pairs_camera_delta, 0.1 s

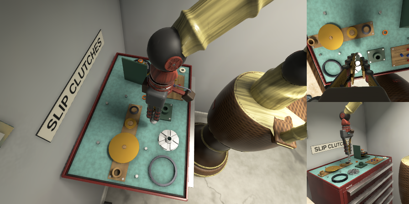R 4 41 522, -9 52 85, 33 -79 52, 15. Camera 609, 8 -51 -85

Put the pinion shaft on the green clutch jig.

position x=+30 y=-37 z=+27 rotation rx=+0.4 ry=+0.3 rz=-0.1 grip=-7
